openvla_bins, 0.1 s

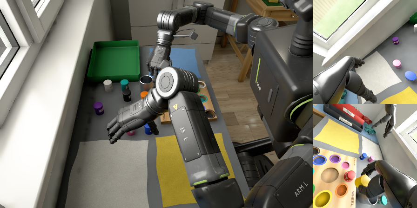R 21 -97 871, -1 67 74, -37 69 -63, 27, tips 16 25 124, 24 67 125, 7 67 125, -10 43 56, -22 42 51. L -61 79 618, 0 67 74, 100 -1 1, 96, tips 15 12 123, 21 -106 124, 4 -106 125, -13 -107 122, -28 -104 102. Base. Camera 687, 0 -67 -74

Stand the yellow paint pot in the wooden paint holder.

140 124 132 128 125 124 34 128 128 128 128 128 128 128 128 128 128 128 128 128 128 128 128 128 128 128 128 128 255 128 128 128 128 128 128 128 128 128 128 128 128 128 128 128 128 128 128
